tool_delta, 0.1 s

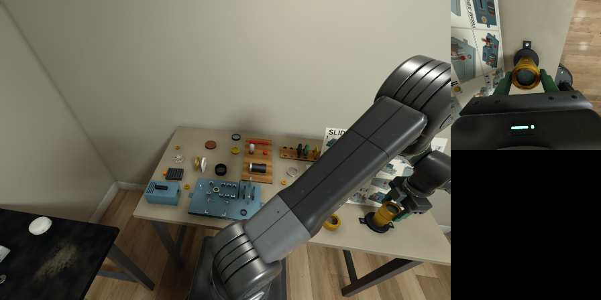R 578 646 357, 1 100 1, -2 1 -100, 59. Base. Camera 751, 0 70 71, 100 0 0

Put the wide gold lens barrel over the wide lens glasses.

R500501502500500550490 B500500500
